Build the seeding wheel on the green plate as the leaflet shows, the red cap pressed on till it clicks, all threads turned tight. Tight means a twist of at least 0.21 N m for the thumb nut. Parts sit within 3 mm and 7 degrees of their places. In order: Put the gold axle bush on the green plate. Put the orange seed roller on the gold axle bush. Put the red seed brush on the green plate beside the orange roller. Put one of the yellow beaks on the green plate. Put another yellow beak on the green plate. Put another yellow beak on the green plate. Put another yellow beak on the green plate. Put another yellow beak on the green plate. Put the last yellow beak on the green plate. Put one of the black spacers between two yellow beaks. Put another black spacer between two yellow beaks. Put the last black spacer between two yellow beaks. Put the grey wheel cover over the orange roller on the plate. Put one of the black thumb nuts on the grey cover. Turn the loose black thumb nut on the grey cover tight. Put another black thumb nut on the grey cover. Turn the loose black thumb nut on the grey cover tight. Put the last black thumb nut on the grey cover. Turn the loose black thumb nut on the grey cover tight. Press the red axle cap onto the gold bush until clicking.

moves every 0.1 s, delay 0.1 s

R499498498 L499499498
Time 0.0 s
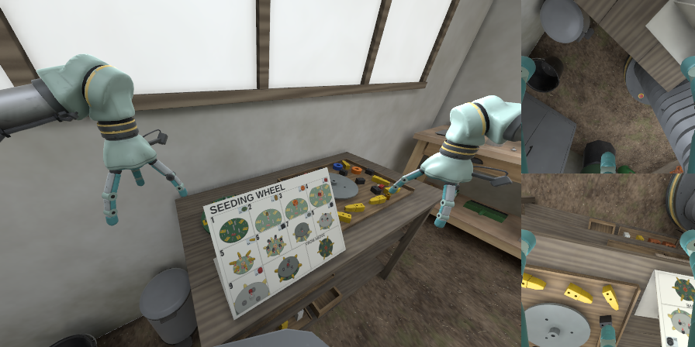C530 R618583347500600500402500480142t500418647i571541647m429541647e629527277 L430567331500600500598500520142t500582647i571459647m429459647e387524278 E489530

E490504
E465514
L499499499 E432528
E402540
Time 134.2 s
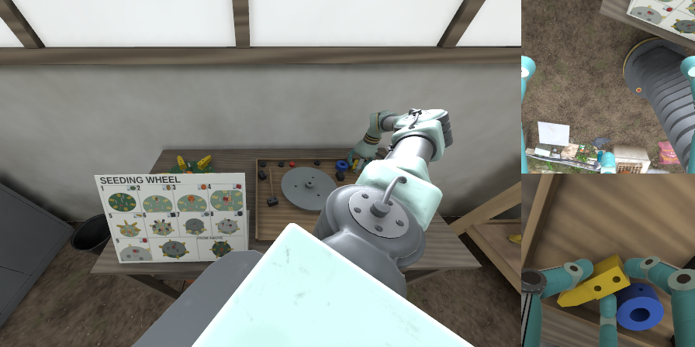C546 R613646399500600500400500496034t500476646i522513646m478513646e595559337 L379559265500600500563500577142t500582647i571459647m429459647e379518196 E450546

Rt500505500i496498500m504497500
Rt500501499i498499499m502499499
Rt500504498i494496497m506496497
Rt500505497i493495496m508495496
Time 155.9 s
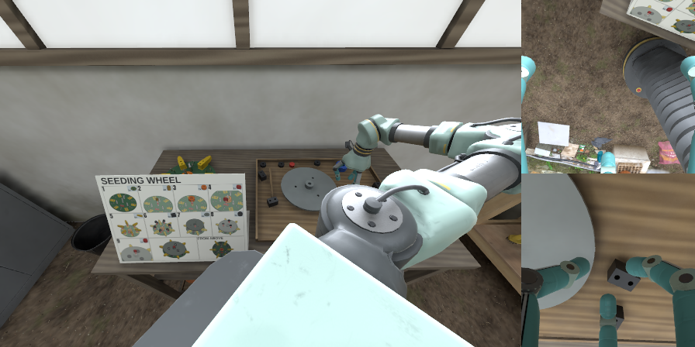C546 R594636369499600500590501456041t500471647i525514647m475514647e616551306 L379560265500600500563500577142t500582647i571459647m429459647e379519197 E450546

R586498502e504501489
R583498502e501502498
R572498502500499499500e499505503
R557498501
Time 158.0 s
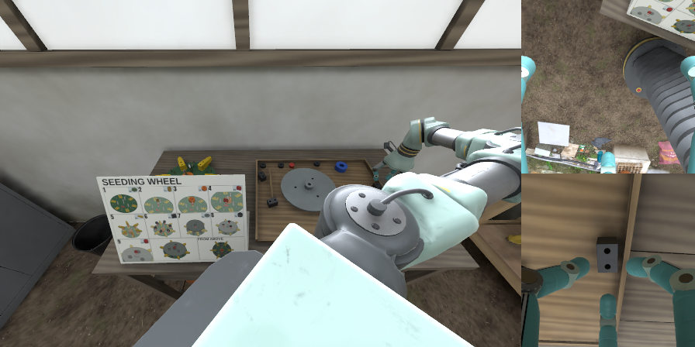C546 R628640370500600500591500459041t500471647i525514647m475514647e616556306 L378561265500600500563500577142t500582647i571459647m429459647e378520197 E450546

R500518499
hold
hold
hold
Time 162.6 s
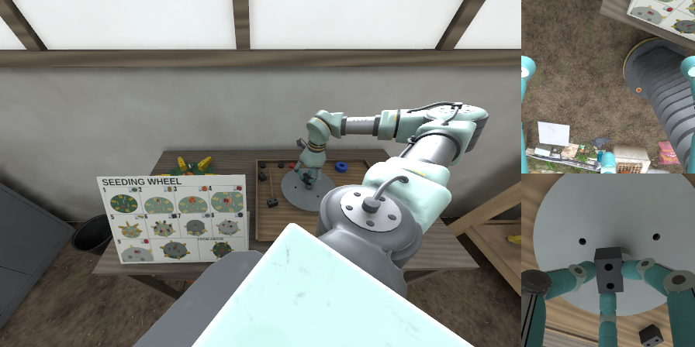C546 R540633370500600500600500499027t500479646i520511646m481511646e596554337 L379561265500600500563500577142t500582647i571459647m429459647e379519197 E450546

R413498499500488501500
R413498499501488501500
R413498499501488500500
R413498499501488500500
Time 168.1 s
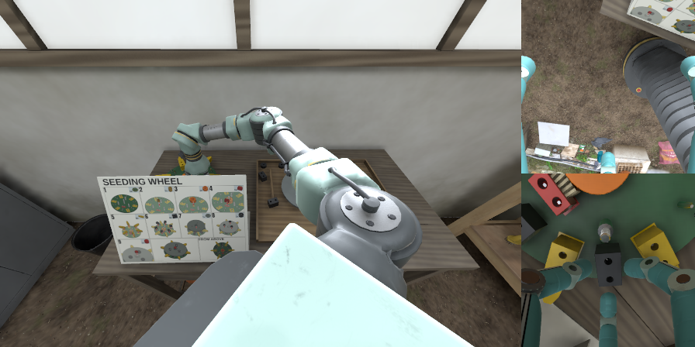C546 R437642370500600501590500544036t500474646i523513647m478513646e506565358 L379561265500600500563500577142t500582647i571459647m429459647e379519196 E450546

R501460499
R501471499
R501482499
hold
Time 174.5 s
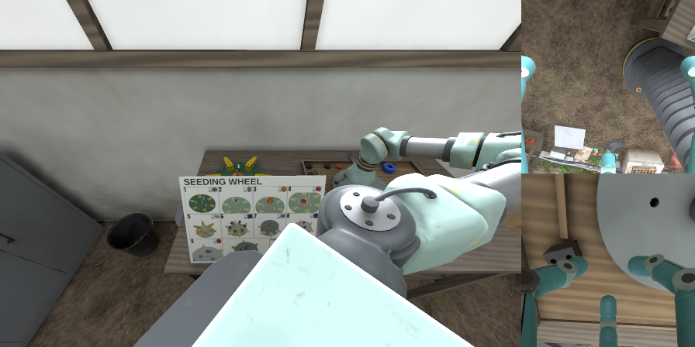C546 R591637350500600500589500454045t500469646i527515647m474515646e620547293 L379562265500600500563500577142t500582647i571459647m429459647e378520197 E450546

R586503475500515500500e507499457
R586503475500515500500e505503463
R586503475500515499500e503504470
R585504475500515499500e502507476
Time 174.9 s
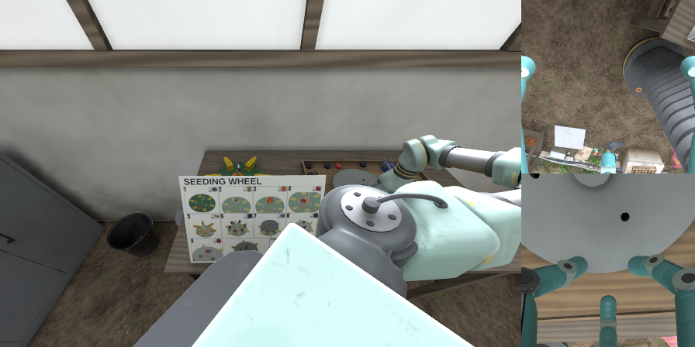C546 R619638343499600500580501440045t500469646i527515647m474515646e622547280 L378561265500600500563500577142t500582647i571459647m429459647e378520197 E450546

R583505475500515499500e502512486
R575508477500513500500
R564512480500511500500
R542519487500507499500
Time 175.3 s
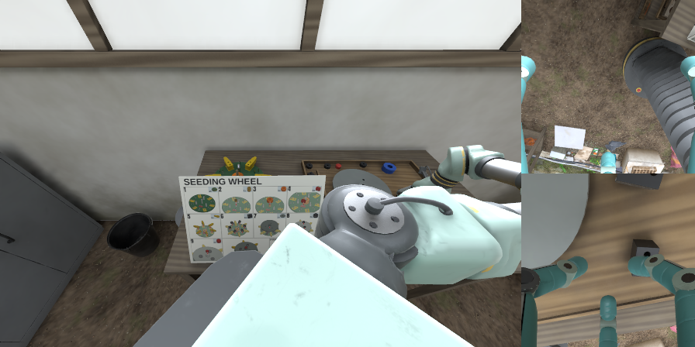C546 R643642337499600500570501429045t500469646i527515647m474515646e622552277 L378562265500600500563500577142t500582647i571459647m429459647e378520197 E450546

R523522493500504499500
R508518497
hold
hold
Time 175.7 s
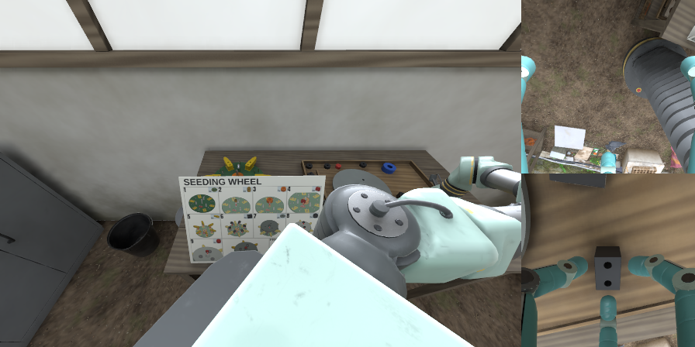C546 R649648335500600500567500426045t500469646i527515647m474515646e622557278 L378562265500600500563500577142t500582647i571459647m429459647e378520197 E450546

hold
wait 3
R499499499
hold
hold
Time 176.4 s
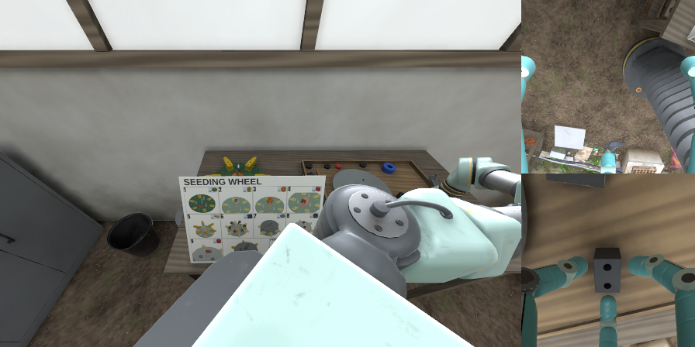C546 R649648335500600500567500426045t500469646i527515647m474515646e622557278 L378562265500600500563500577142t500582647i571459647m429459647e378520197 E450546

hold
Rt500503500i496498500m503498500
Rt500504500
Rt500504500i496498500m503498500
Rt500504500i496497500m503498500
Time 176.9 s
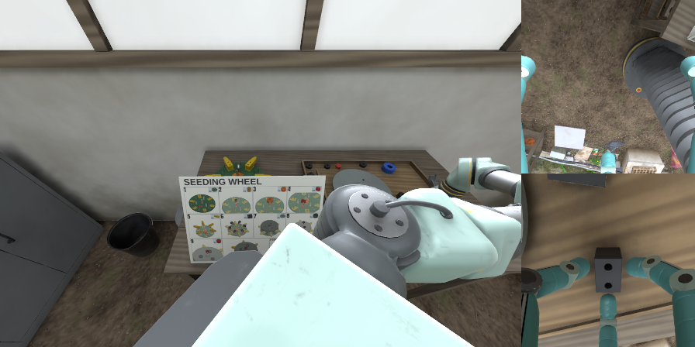C546 R649648335500600500567500426039t500472646i523514647m476514646e622557278 L378562265500600500563500577142t500582647i571459647m429459647e378520197 E450546

Rt500504500i496497500m503498500
Rt500504500i496497500m503498500
Rt500504500i495498500m503498500
Rt500504500i495498500m503498500
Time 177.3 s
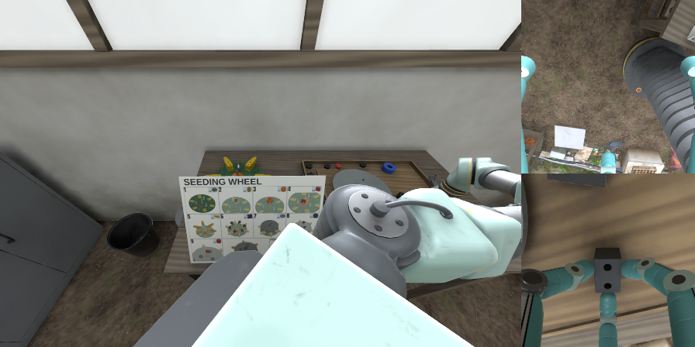C546 R649648335500600500567500426030t500476646i520511647m479512646e622557278 L378562265500600500563500577142t500582647i571459647m429459647e378520197 E450546

Rt500499500i500500499m501500500
Rt500503499i496497498m504498499
R500497499t500505498i492495496m507496497
R496484501500501500500t500506498i492495497
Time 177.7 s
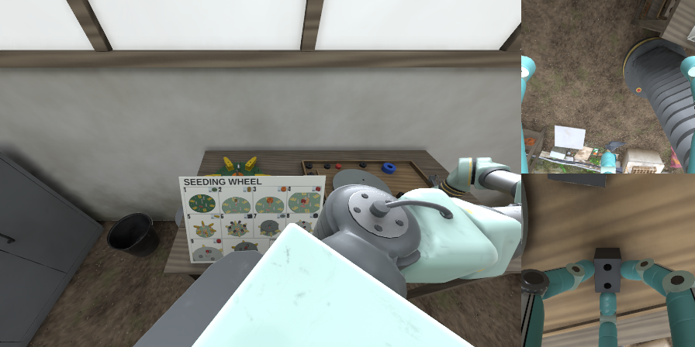C546 R649648335500600500567500426028t500477647i519511647m481511646e622557278 L378562265500600500563500577142t500582647i571459647m429459647e378520197 E450546

R487470504500502500500t500506498
R468466512500505500500e499473497
R447470520500507500500i493495497e499478502
R431480527500509500500
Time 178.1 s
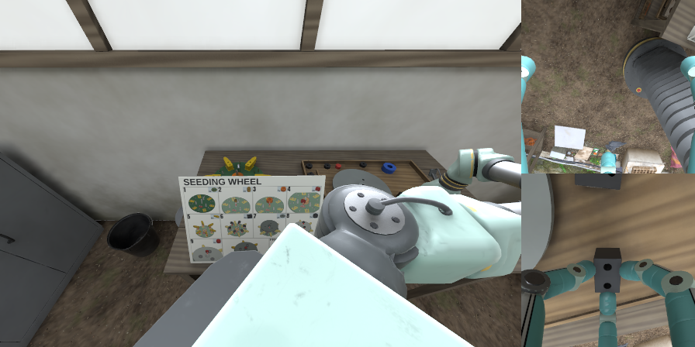C546 R640639338500600500564500423028t500477646i518511647m481511646e622550278 L378561265500600500563500577142t500582647i571459647m429459647e378520197 E450546

R423487530500510500500t500505498i495495497m505498498
R421494531500511500500e497496527
R420497531501511501500e496502533
R420498531501511501500e494507539
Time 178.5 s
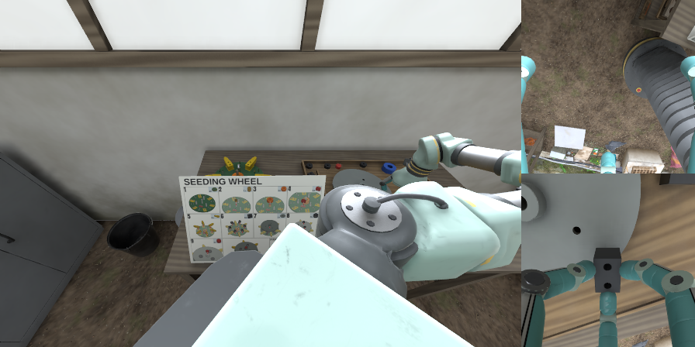C546 R616636348500600500555499417028t500478646i519511646m481511646e621547285 L378561265500600500563500577142t500582647i571459647m429459647e378520197 E450546

R420498531501511501500e492509544
R420499531500511500500e489512550
R419498531500511500500e485513555
R419498531500511500500e480514560
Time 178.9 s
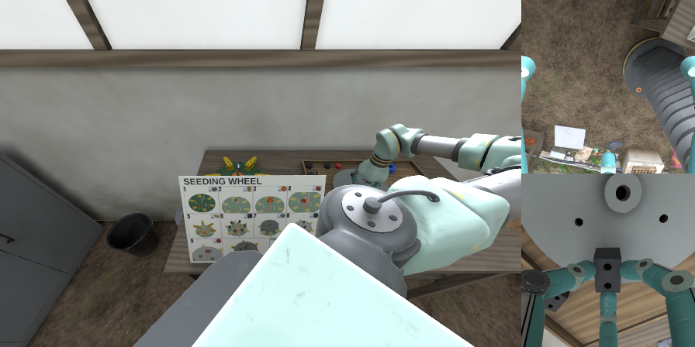C546 R590636358500600500545500411028t500478646i519511646m481511646e618550299 L378561265500600500563500577142t500582647i571459647m429459647e378519197 E450546

R419498531500511501500e477514560
R420498531501511501500i493495497m505497498e470512564
R420498531501511501500e463512565
R420499531501511500500m505496498e458510565
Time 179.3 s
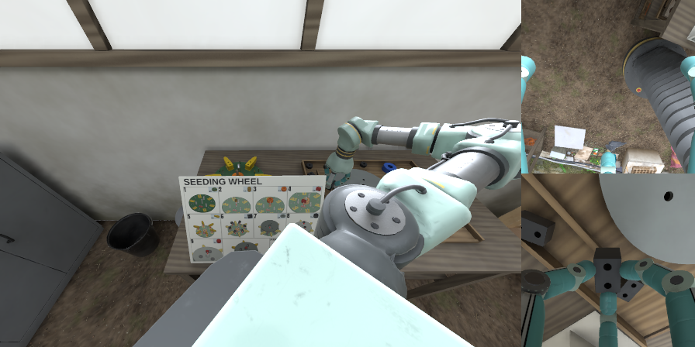C546 R565637368500600500534500406028t500478646i519511646m481511646e610554318 L379561265500600500563500577142t500582647i571459647m429459647e378520197 E450546

R420498531500511500500t500506498e452509565
R420498531500511500500
R420498531500511500500
R420498531501510500500
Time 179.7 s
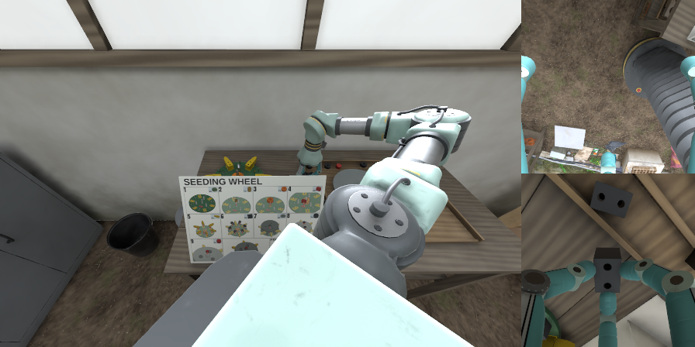C546 R539636378500600500523500403028t500478646i518511646m481511646e594556338 L379561265500600500563500577142t500582647i571459647m429459647e379519196 E450546

R420498531501510500500
R420498531501511501500
R420499530500511501500e423500543
R424500528500510501500
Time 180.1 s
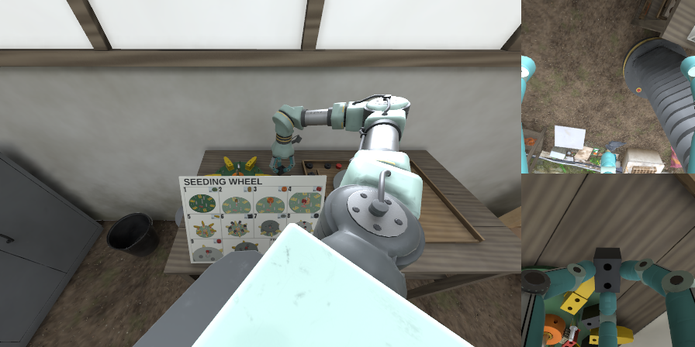C546 R514637388500600500511500401027t500478646i518511646m481511646e572557353 L379561265500600500563500577142t500582647i571459647m429459647e379519196 E450546

R430501526501509500500
R447506520501507500500
R464511513501505500500
R481510506i494494498m505497498
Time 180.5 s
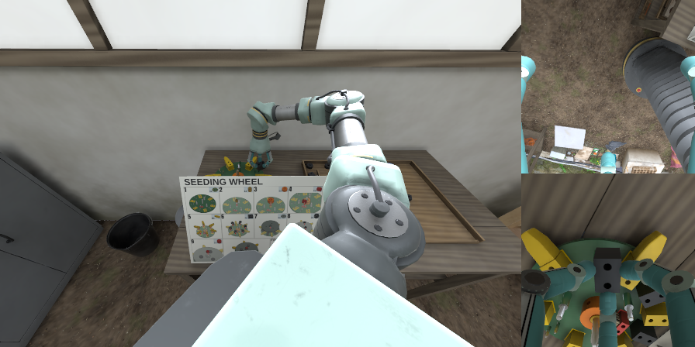C546 R495639395500600500503500400027t500478646i518511646m481511646e553558360 L379561265500600500563500577142t500582647i571459647m429459647e379519196 E450546

hold
hold
hold
L500499498
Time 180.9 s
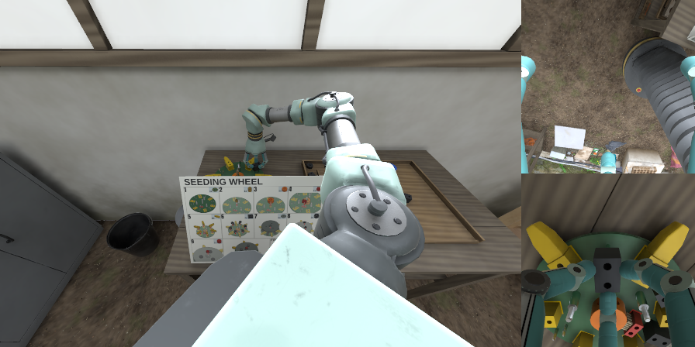C546 R493640396500600500501500400028t500477647i519510647m481511646e550559361 L379561265500600500563500577142t500582647i571459647m429459647e379519196 E450546

hold
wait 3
R501497498
hold
hold
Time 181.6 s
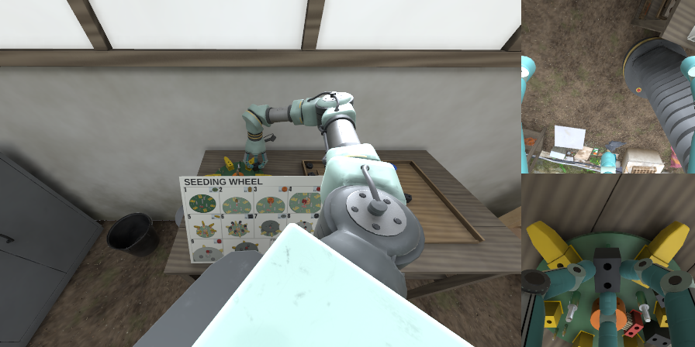C546 R493640396500600500502500400028t500477647i519510647m481511646e551559361 L379561265500600500563500577142t500582647i571459647m429459647e379519196 E450546

hold
R500499499500500499500
R500500499500501499500
R500503498
R500507498
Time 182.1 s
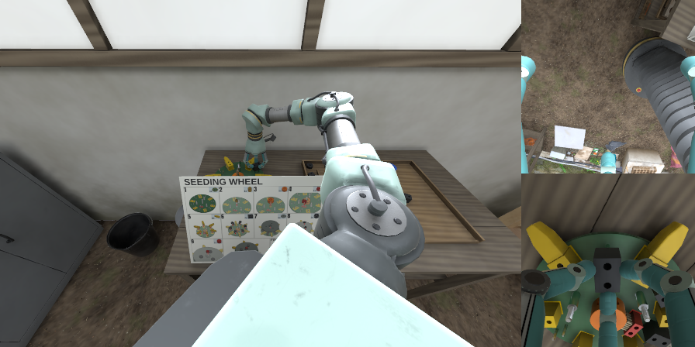C546 R493641396501600500501500400028t500477647i519510647m481511646e550559361 L379561265500600500563500577142t500582647i571459647m429459647e379519196 E450546

R500512498500500499500
R500514498
R500513498
R501510499
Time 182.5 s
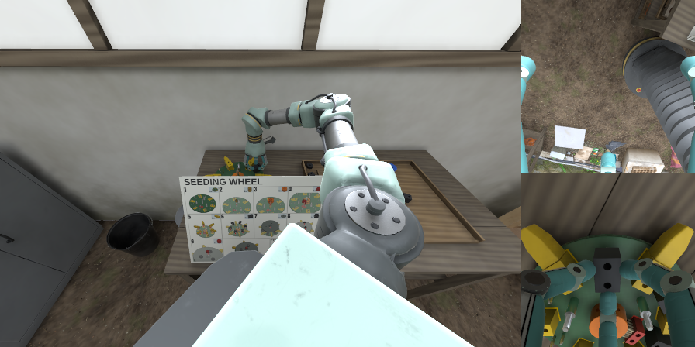C546 R493645396502600500501500400028t500477647i519510647m481511646e549561361 L379561265500600500563500577142t500582647i571459647m429459647e379519196 E450546

R501506499
hold
hold
hold
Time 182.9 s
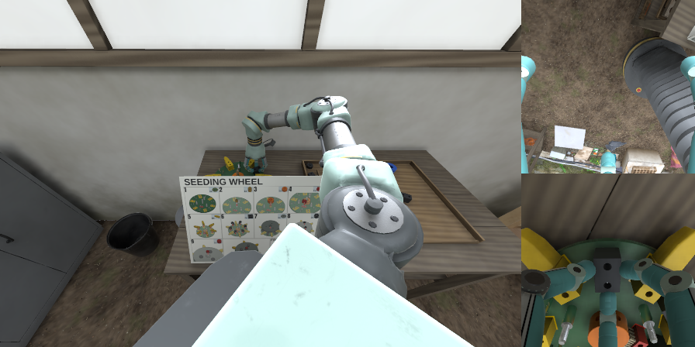C546 R493647396502600500501500400028t500477647i519510647m481511646e548562361 L379561265500600500563500577142t500582647i571459647m429459647e379519196 E450546

hold
hold
hold
R500500499
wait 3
Rt500503499i497497498m502499499
R500499498t500501500i499500500m500500501
Rt500498500i501501500m499501500
Rt500497500i502501500m497501500
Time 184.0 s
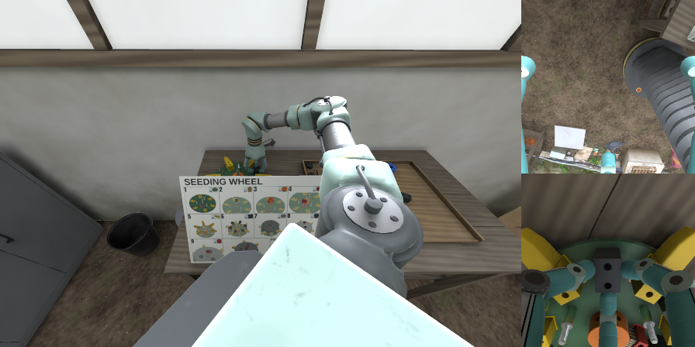C546 R493647396502600500501500400029t500477647i519511647m480511647e548562361 L379561265500600500563500577142t500582647i571459647m429459647e379519196 E450546

Rt500497500i503501500m497502500
Rm498501500
Ri503502500
hold
Rm499501500
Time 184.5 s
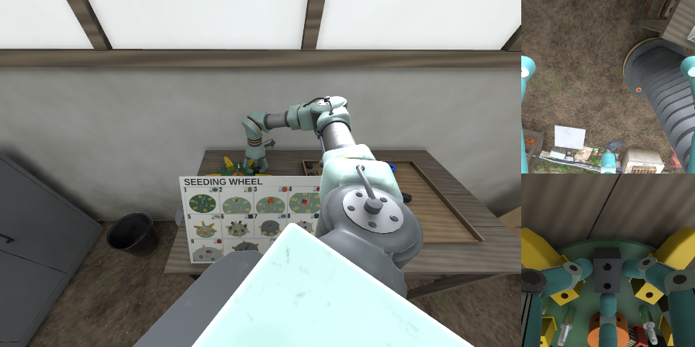C546 R493647396502600500501500400036t500474647i523513647m478513646e548562361 L379561265500600500563500577142t500582647i571459647m429459647e379519196 E450546

R500497499
R503490498
R507476495i500500499
R521469486500501500500t500497500i502501499m498501500
R539471474500503501500
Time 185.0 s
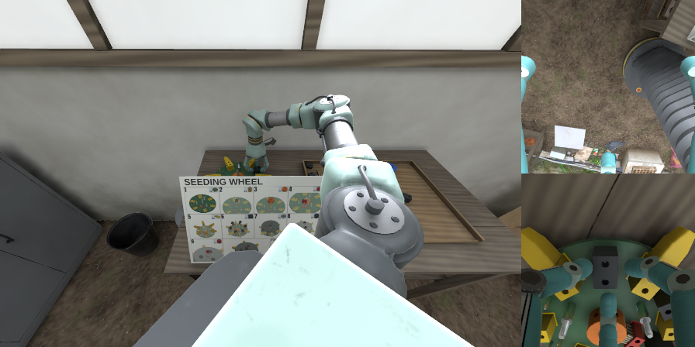C546 R495642395502600500501500400038t500473647i523514646m477513646e552560360 L379561265500600500563500577142t500582647i571459647m429459647e379519196 E450546

R557480463500504501500m498501500
R567488457500505501500
R570493455500505500500
R571497454500505500500
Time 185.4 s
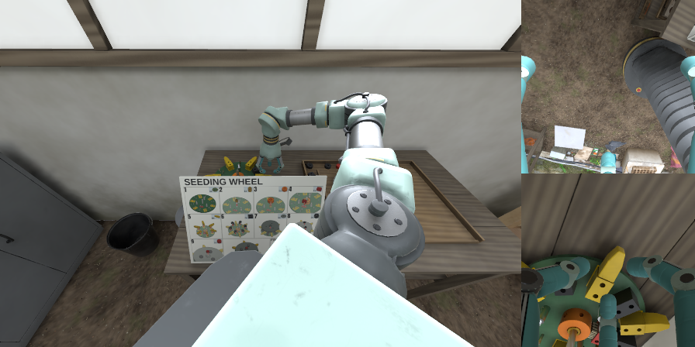C546 R514638384501600500496500400042t500471647i525515646m475514646e574557352 L379561265500600500563500577142t500582647i571459647m429459647e379519196 E450546

R570499454499505500500
R570500453499505500500e561498449
R571500453499505500500
R571500453500505500500
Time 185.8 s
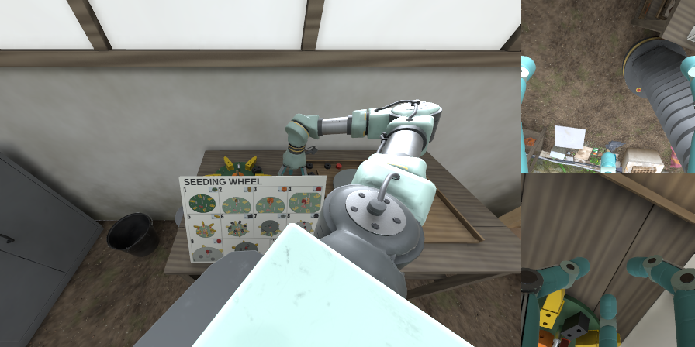C546 R537638370500600500490500400042t500471647i525515646m475514646e595556337 L379561265500600500563500577142t500582647i571459647m429459647e379519196 E450546

R571500454500505500500e551494436
R569499455500505500500e546493433
R563499459500504500500e538494436
R553499465500503500500
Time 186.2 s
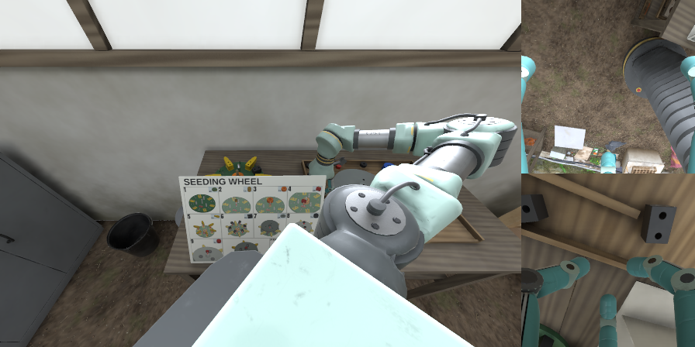C546 R559638356500600500485500401042t500471647i525515646m475514646e611554316 L379561265500600500563500577142t500582647i571459647m429459647e378519197 E450546

R538500474500502500500
hold
R509499493
hold
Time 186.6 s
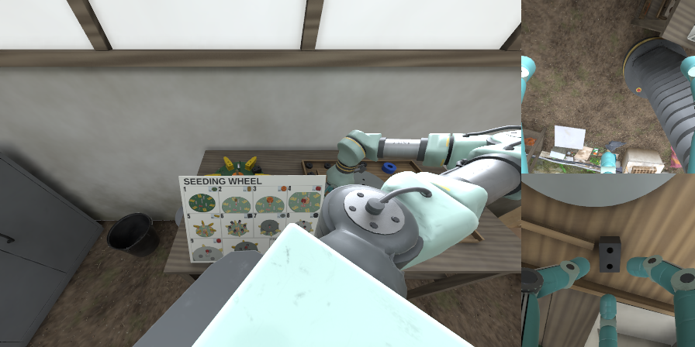C546 R568638351500600500483500401042t500471647i525515646m475514646e616553306 L378561265500600500563500577142t500582647i571459647m429459647e378519197 E450546

hold
hold
hold
R501508498500501500500
R500517497
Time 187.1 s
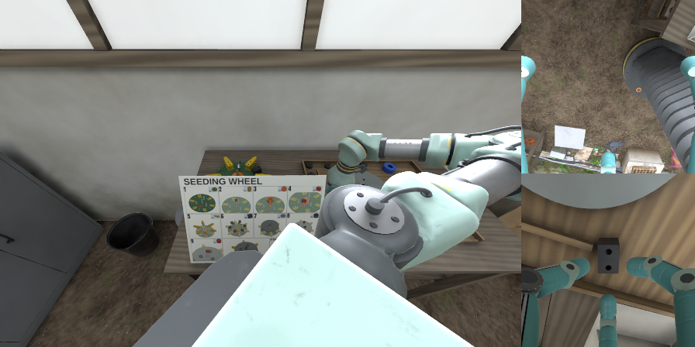C546 R568638350500600500483500401042t500471647i525515646m475514646e616552306 L379561265500600500563500577142t500582647i571459647m429459647e378519197 E450546

R500524498
R500524498
R500517499
R500509499
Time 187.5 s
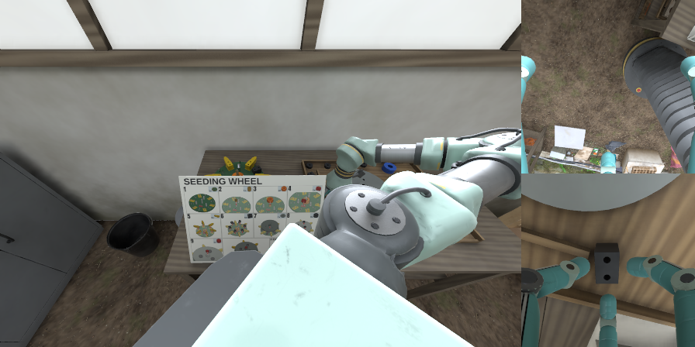C546 R568646350500600500482500402042t500471647i525515646m475514646e615555308 L379561265500600500563500577142t500582647i571459647m429459647e378519197 E450546

hold
hold
hold
hold
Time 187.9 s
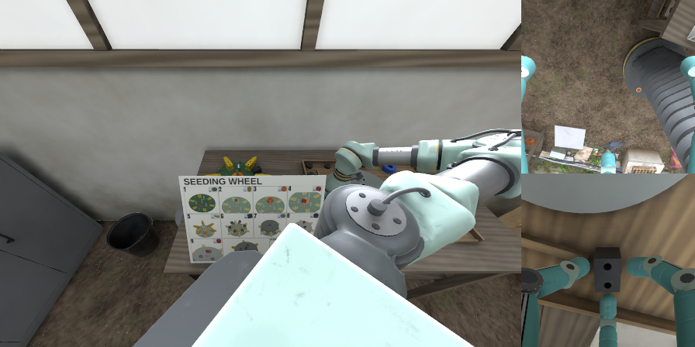C546 R568647350500600500482500402042t500471647i525515646m475514646e615555309 L379561265500600500563500577142t500582647i571459647m429459647e378519197 E450546

Rt500505500i497498500m503498500
Rt500506500i496498500m504498500
Rm504498500
Rt500506500i496498500m504498500
Rt500506500i496498500m504498500
